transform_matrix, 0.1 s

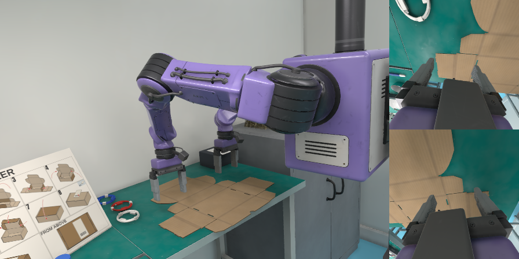R 577 -154 75, 0 5 -100, -1 -100 -5, 94. L 556 169 87, -10 6 -99, -15 -99 -5, 94. Base. Camera -207 752 504, 71 -67 -21, -70 -71 -9
right matrix: 1.000 -0.008 0.003 0.577 -0.008 -0.999 0.053 -0.154 0.002 -0.053 -0.999 0.075; gripper: 0.094
left matrix: 0.984 -0.148 -0.097 0.556 -0.142 -0.988 0.065 0.169 -0.105 -0.050 -0.993 0.087; gripper: 0.094
base: 0.000 0.000 0.000

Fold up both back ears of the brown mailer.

left matrix: 0.999 -0.043 -0.025 0.573 -0.044 -0.999 -0.024 0.148 -0.024 0.025 -0.999 0.077
